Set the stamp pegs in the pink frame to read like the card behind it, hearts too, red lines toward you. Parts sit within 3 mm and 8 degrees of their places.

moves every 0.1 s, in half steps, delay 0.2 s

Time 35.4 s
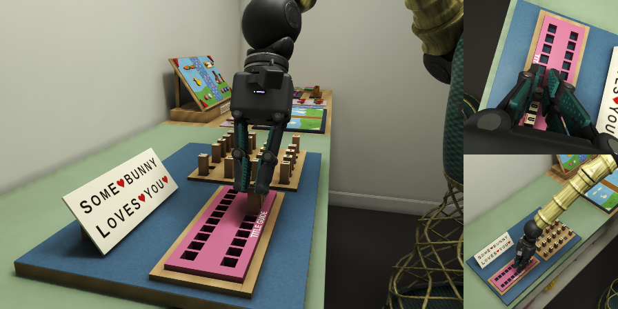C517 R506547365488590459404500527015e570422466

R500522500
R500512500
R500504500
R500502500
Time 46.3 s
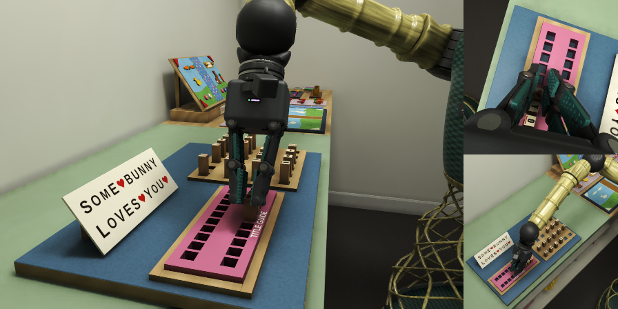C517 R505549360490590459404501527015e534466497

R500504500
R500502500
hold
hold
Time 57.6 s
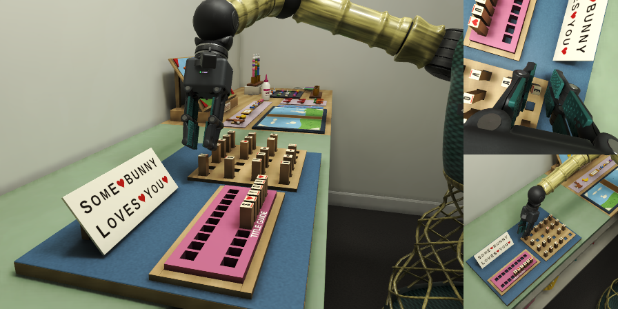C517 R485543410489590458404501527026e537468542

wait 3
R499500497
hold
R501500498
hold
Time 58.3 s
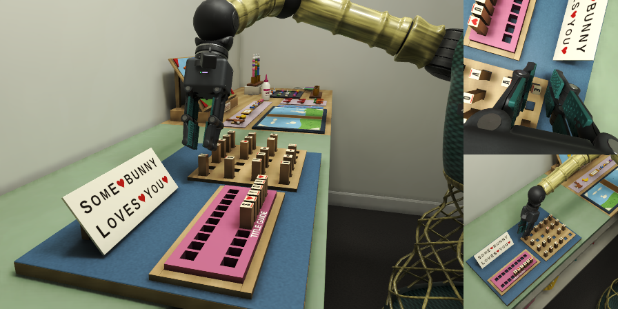C517 R485543410489590459404501527026e537467542

hold
R501512498
R501524498e495514497
R501526498e496514500
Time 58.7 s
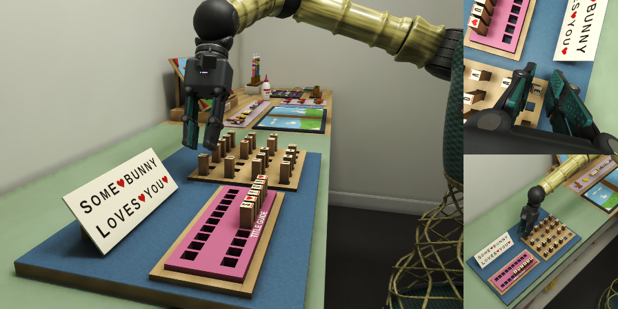C517 R485544409489590459404501527026e537468542

R500520500e497510498
R503510499e498504499
Re499504502
hold
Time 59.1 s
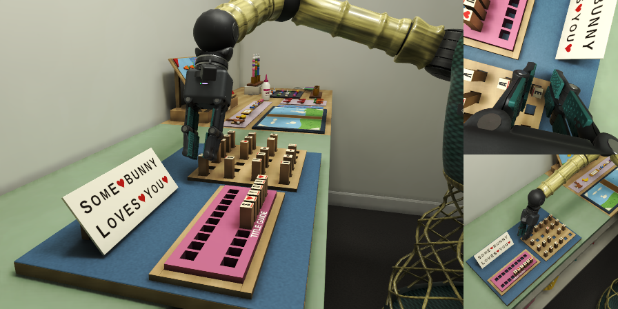C517 R485548409489590459404501527026e536470541

hold
R500500500500500500482
hold
hold
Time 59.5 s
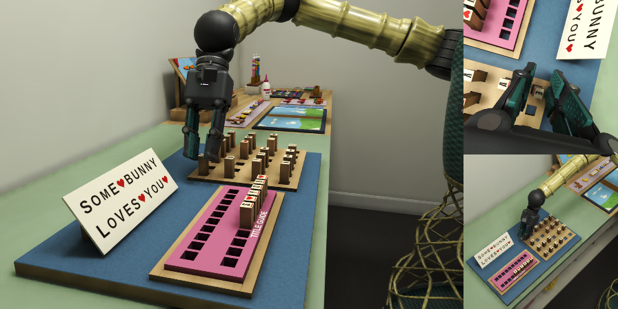C517 R485548409489590459404501527022e536470542

hold
R500496500
R500476496
R502452488
R514436460e504466468
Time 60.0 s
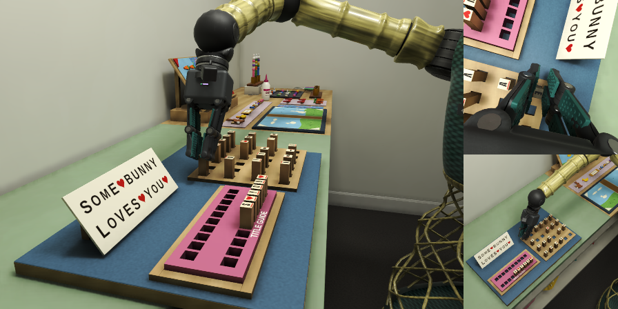C517 R485547409489590458404501527015e536469542

R524432426e500466443
R529446399e496470417
R532462387e495476403
R535476382e496484397
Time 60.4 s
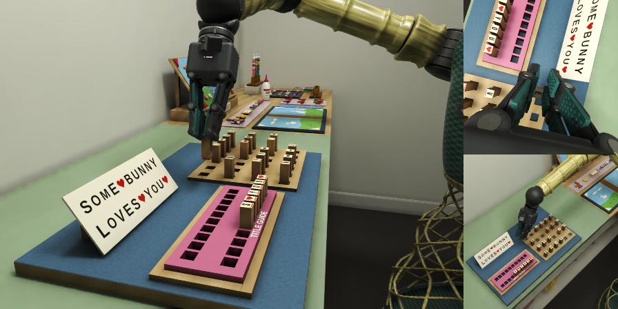C517 R489533395489591459404501527015e536462530

R536484380e499490396
R535494382e501496393
R534502384498500499500e505502395
R532510394e507506403
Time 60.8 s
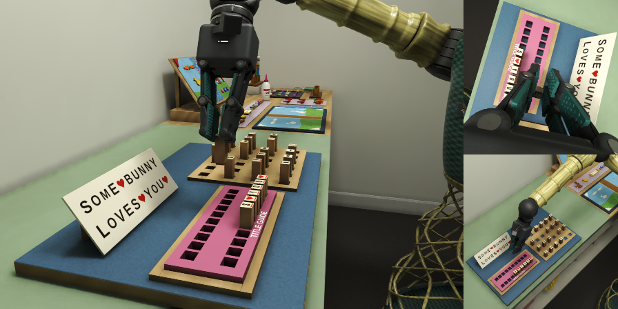C517 R496530369489591459404501527015e536460507

R528514410e506512416
R516520443
R507524476
R500516496
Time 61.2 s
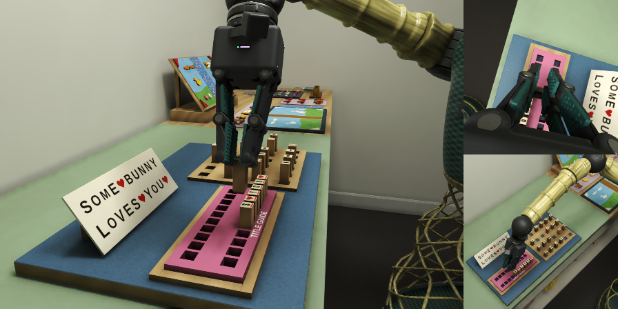C517 R502533350490591459404501527015e537462489

R500506500
hold
hold
hold
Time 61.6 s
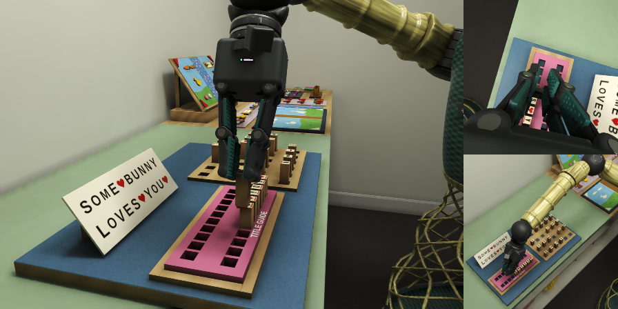C517 R502535349490590458404502527015e537463488

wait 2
R500518500501500498500
R502536501499500497500
R500544500499500497500
R500540500e491526500
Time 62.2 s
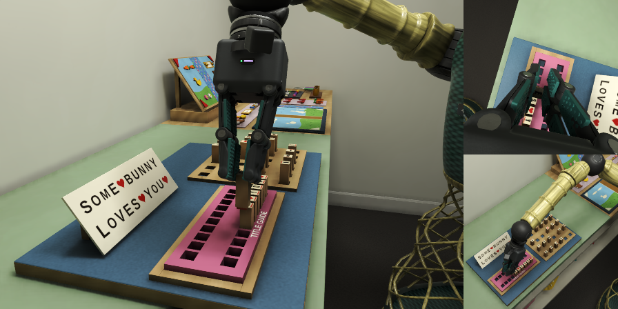C517 R502538349491591459404502527015e536465488

R500532500
R500528500
R502524501
R503530499
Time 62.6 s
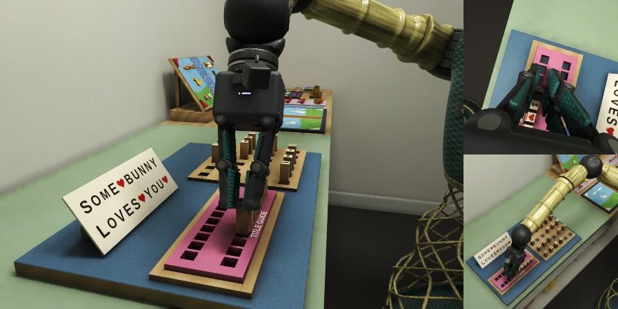C517 R502546349491590458404503527015e535469488

R501530498
R501524498
R500512500
R500504500
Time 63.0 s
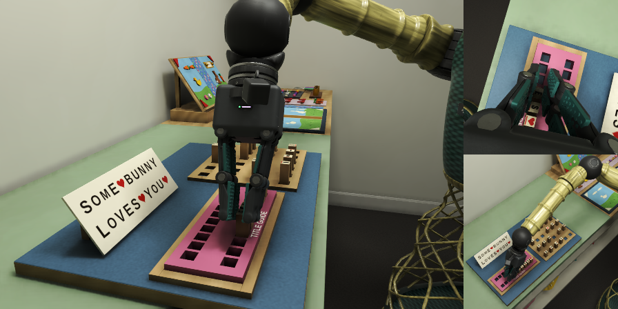C517 R502549349491590458404503527015e535469487

hold
hold
R500500500
hold
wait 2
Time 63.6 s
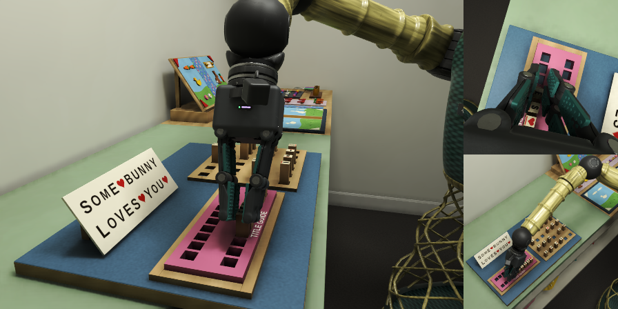C517 R502549349491590458404503527015e535469487

R500500500500500500511
hold
hold
hold
R502498501
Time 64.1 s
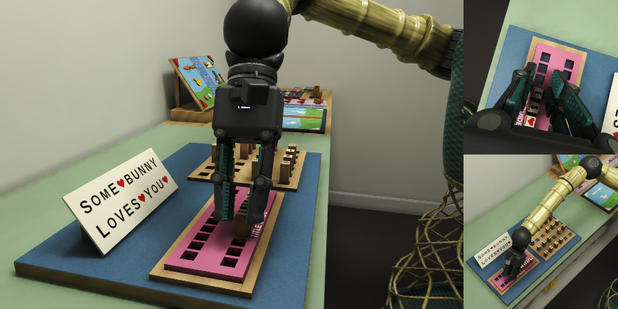C517 R502549350491590458404503527026e535469487

R501482503
R502460508
R507444541e504466546
R513442579e503458584
R514458609501500503500e503458608
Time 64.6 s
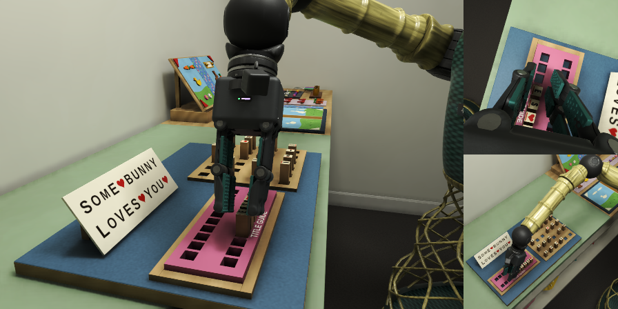C517 R502543351491590458404503527026e536465492

R517480620e506466619
R518500623e508478620
R517512624502500501500e511486619
R516520617e512494608
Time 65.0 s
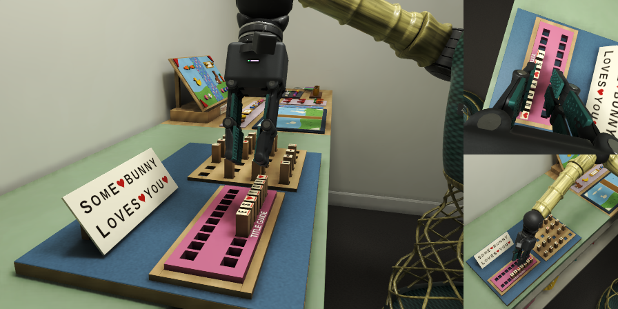C517 R506536378489590458404501527026e537457516

R517528604e513500595
R510528575e510506568
R507524545e505506540
R503518520502500501500e500506516
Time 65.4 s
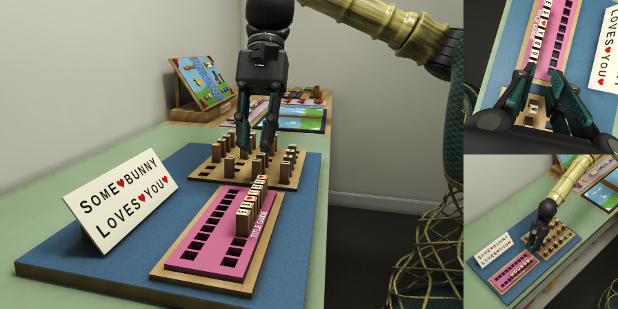C517 R509540398489590458404500527026e540456536

Re500502504
hold
hold
R502512501
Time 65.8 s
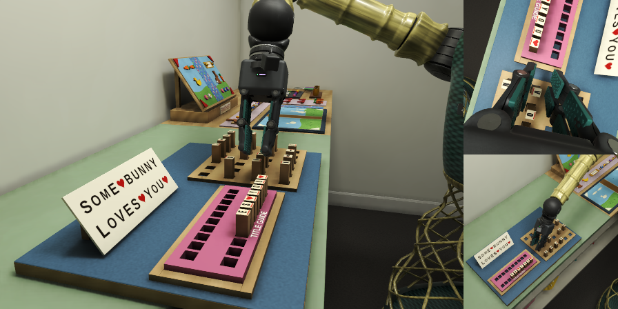C517 R510543402488590459404500527026e540457539

R502524501
R499526502
R499520502
hold
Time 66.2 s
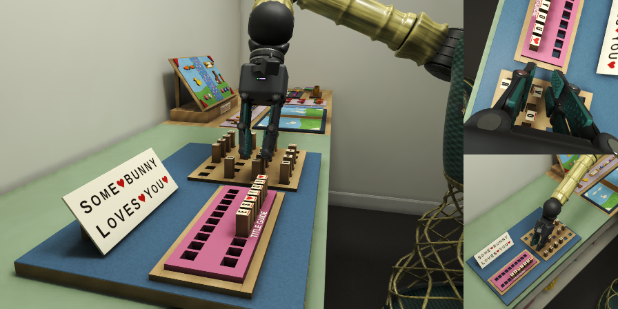C517 R510546402488590459404500527026e540458538

R503502499
hold
hold
R500500500500500500482
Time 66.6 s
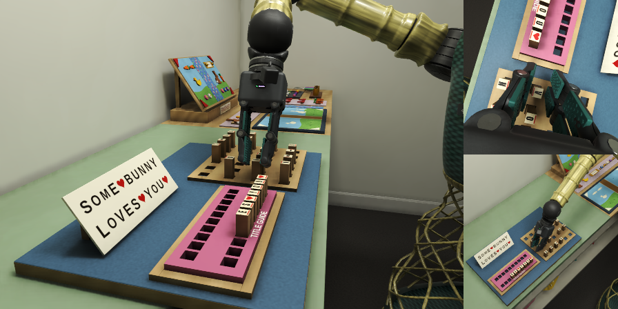C517 R510548402488590459404500527026e540458538

hold
hold
hold
R501496498
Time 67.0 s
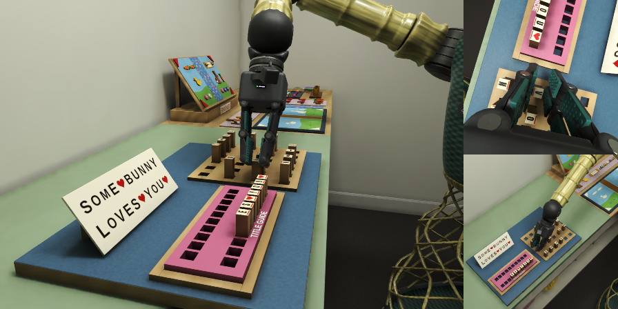C517 R510548402488590459404500527015e540458538

R499476497
R499452490e504488500
R495430468e503482479
R492424438501500498500e501478450
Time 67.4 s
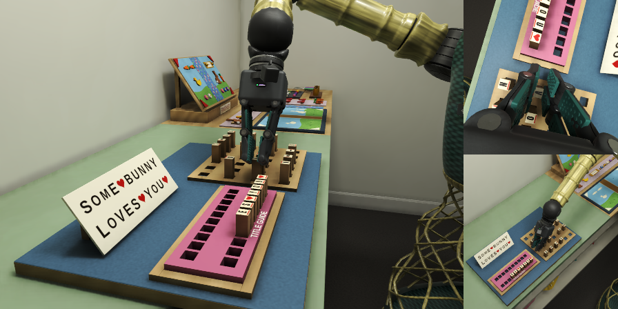C517 R510545402488590459404500527015e540457538

R488436408e495482419
R484456390e491494398
R482476382e490504388
R481490379497500501500e492512385
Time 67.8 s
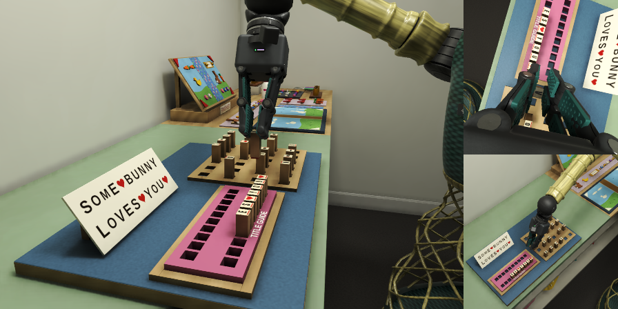C517 R507530384489591460404501527015e539453522

R481500379497500501500e494520384
R482508382e497528383
R482518393e501532393
R485522409e503532410
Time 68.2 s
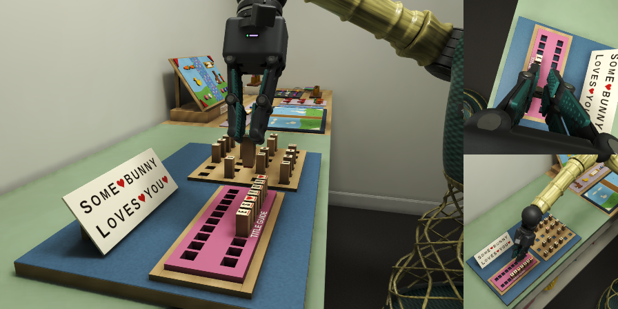C517 R503529361490591459404502527015e538458496

R490528444e500528443
R495528476e498518476
R498518496e498510496
R500504500498500499500e500502500
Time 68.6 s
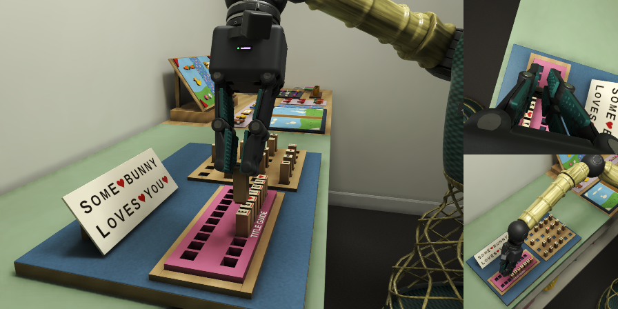C517 R501534345490591459404501527015e538464483

R500500500
hold
hold
hold
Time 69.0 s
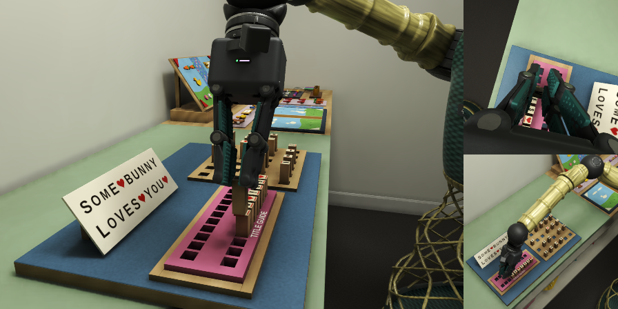C517 R501535344490590458404502527015e538464483

hold
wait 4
R502518501502500501500
R502536501501500503500
R501544498
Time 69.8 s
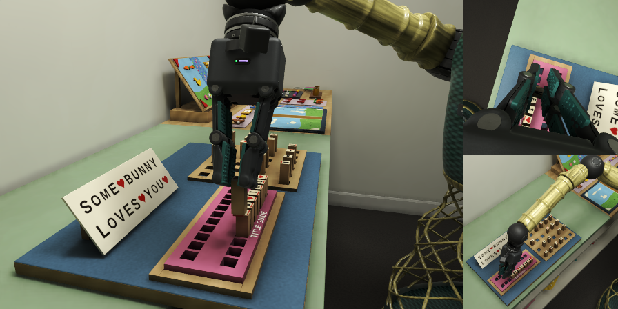C517 R501536345490591459404502527015e538464483

R500538500e492520498
R502532501
R502528501
R500528500
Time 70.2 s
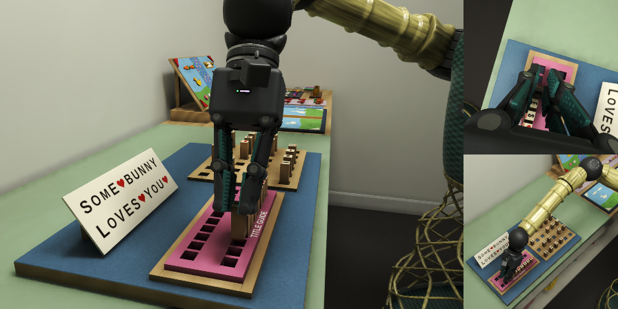C517 R501546345489590459404501527015e537468482

R500528500
R500526500
R500518500
R500512500
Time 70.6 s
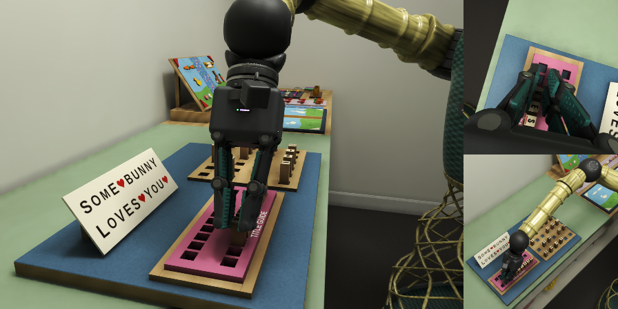C517 R501549345489590458404501527015e536469482

R500504500
hold
hold
R500500500500500500500
hold
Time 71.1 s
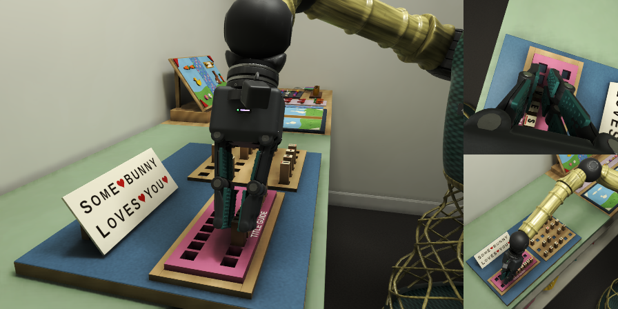C517 R501549345489590458404500527015e536469482

hold
hold
R500500500500500500511
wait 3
R500498500
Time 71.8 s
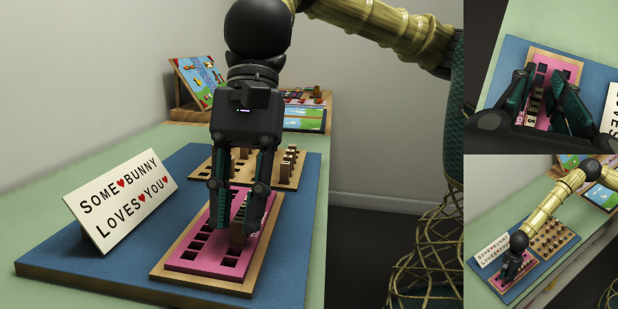C517 R501549345489590458404500527026e536469482

R501480503501502498500
R504456509501506498500
R512440536500524500500e518432529
R523438566500546500500e532398546
R528452589500560500500e547380547
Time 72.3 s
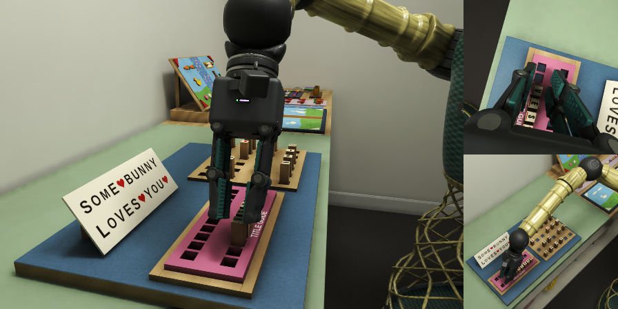C517 R501543346488590459405501531026e539461485

R530472597500566500500e559378538
R531490603503568499500e566386526
R533496604503570499500e568398513
R535504605503570499500e570410503
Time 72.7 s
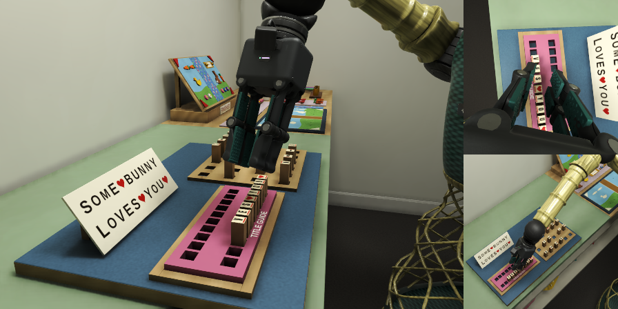C517 R507534365471590468428501569026e551435493

R535512605503570499500e569420496
R534518607503570499500e563434490
R535520605503570499500e557444489
R534524598503566499500e548458484
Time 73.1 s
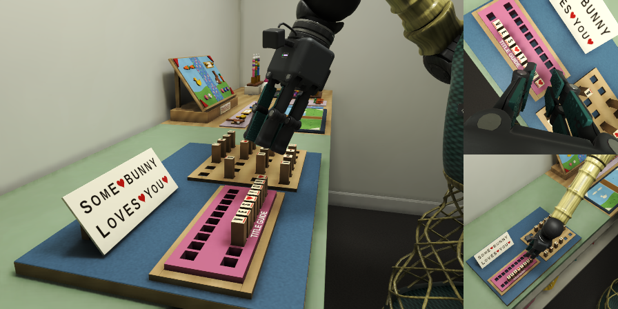C517 R515535388459590487472501596026e565417494

R531528587503560499500e538470482
R523528566503546499500
R516524541501528498500
R510516519501514498500
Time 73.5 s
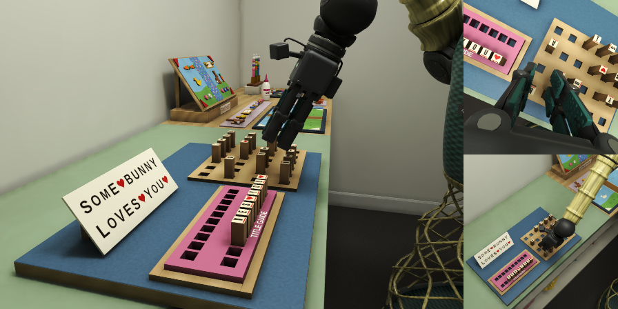C517 R522541408458590507518501598026e574410491

hold
hold
R498500499
hold
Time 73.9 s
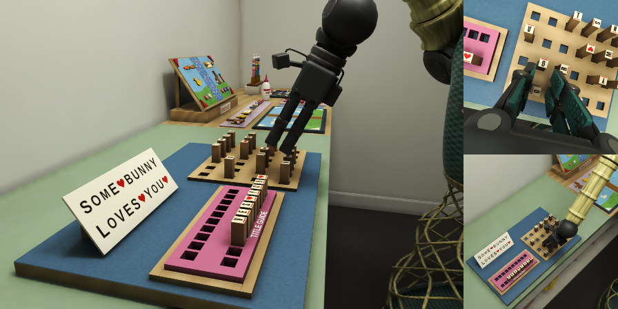C517 R523543412459591511527501596026e575410490

R500500500
R500504500
R501516498
R501526498
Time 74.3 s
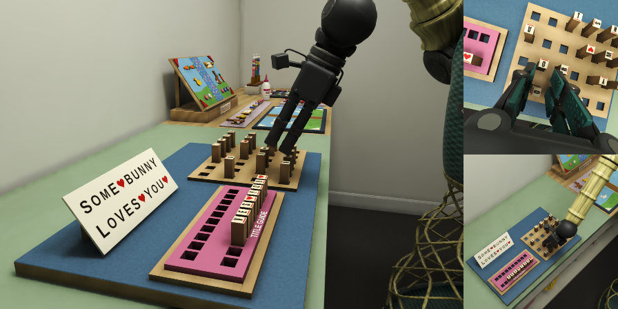C517 R523543412459591511527500596026e574410490

R500524500e491510488
R502516501e491508495
R502508501
hold
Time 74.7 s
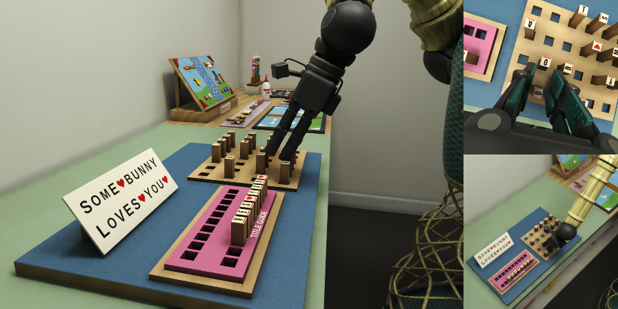C517 R523548412459591511527500596026e573412487

hold
hold
R500500500500500500482
hold
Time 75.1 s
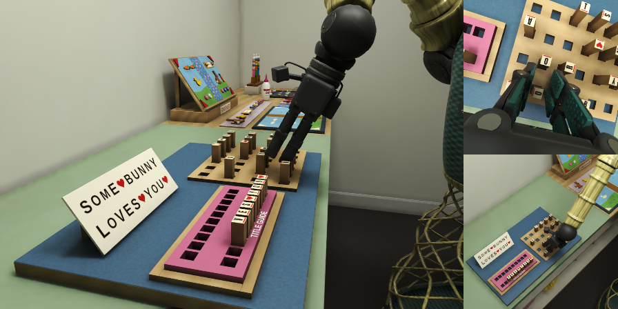C517 R523549412459591511527500596026e573412487

hold
hold
R500490500
R499466497
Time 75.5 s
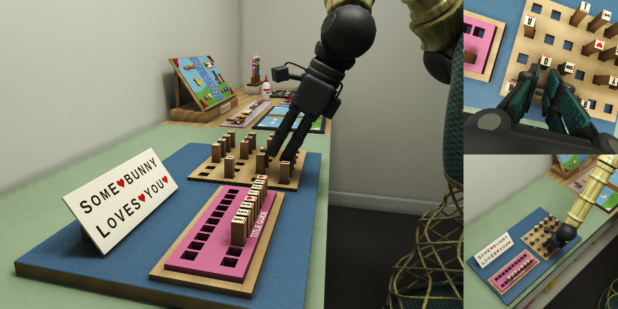C517 R523549412459591511527500596015e573412487

R497438489500494500500e513482530
R490414469501480498500e506486542
R479410444501466498500e493498540
R472428420500452500500e476516526
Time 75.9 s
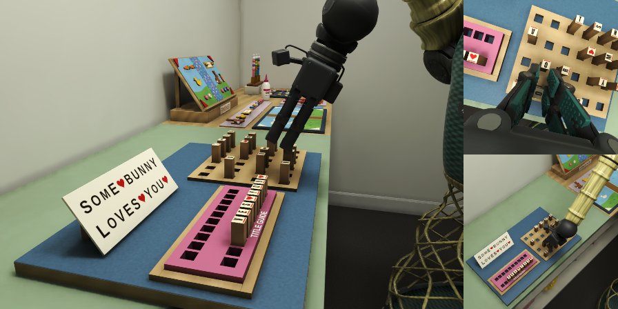C517 R522537409459591509520500598015e575409493

R467452403500442500500e461534512
R465472395498436499500e448548503
R464486392497434501500e437560497
R464496392497432501500e432572491
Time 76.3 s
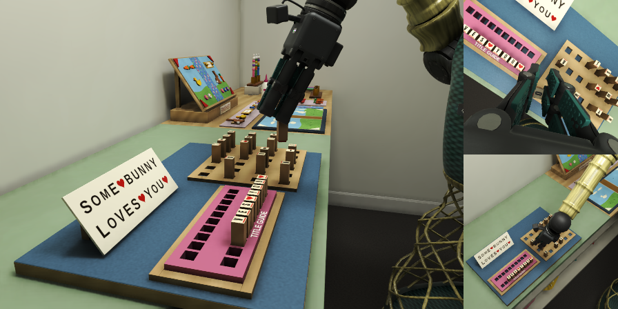C517 R515525390460591493480499598015e567415496

R464504392497432501500e430584486
R465510391497434501500e429596478
R467518392496434500500
R468524394496434500500
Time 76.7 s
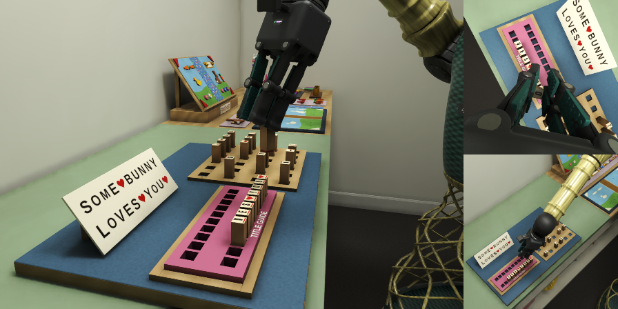C517 R508524367468591474436500577015e552433492

R469528400497436501500e447616452
R474532407497442501500e457614446
R481536425497452501500e471596449
R489536455497472501500e483564465
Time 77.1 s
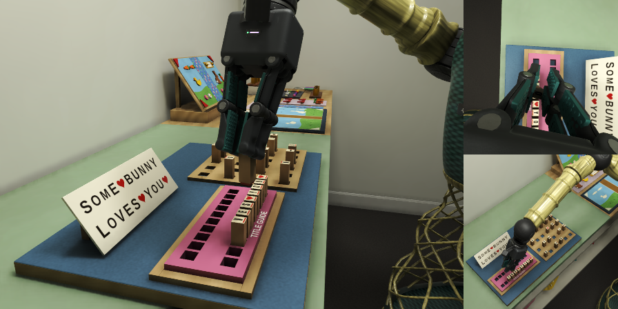C517 R501530346485591461408502540015e541457482

R496528479497488501500
R499514493
hold
R502502501
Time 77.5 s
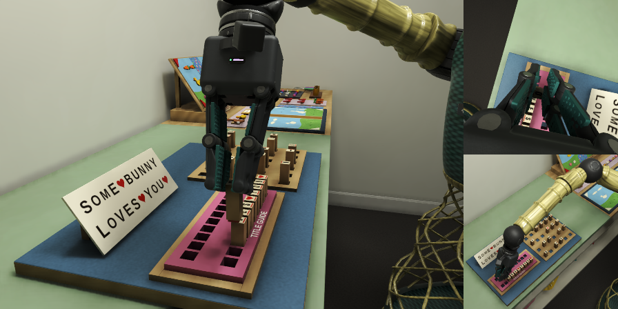C517 R499535339490590458404502527015e539466477

hold
hold
hold
R501518498501500503500
R502534497
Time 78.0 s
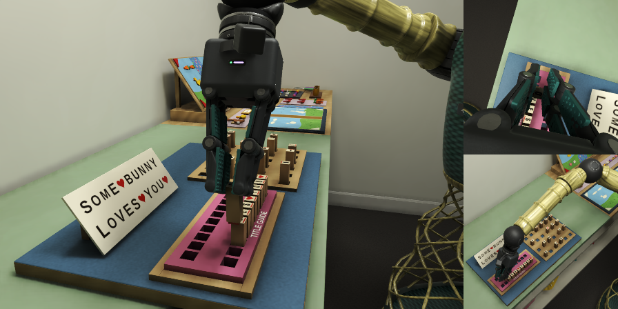C517 R499535339490590458404502527015e538466478

R502542497501500503500
R500540500
R502534501e494518499
R502528501
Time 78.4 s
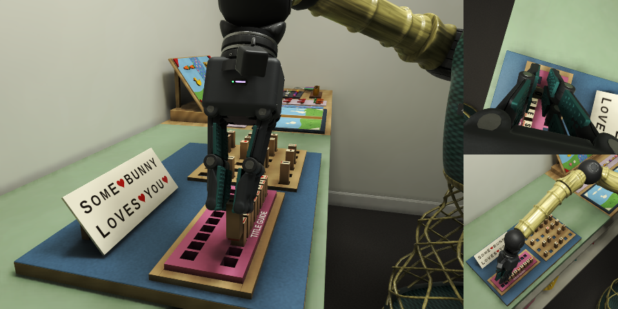C517 R499542339488590459404500527015e538468476

R500526500
R500530500
R500528500
R500520500
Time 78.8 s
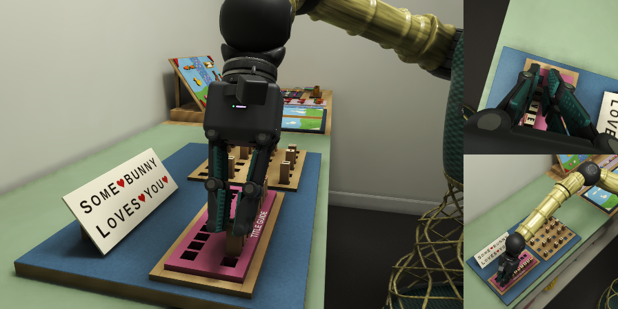C517 R499548339488590459404500527015e537471476

R500512500
R500504500
R500502500
hold
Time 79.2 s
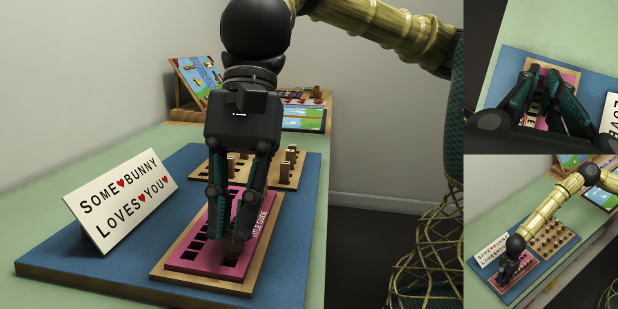C517 R499549339488590459404500527015e537470476

hold
R500502500500500500511
hold
hold
hold
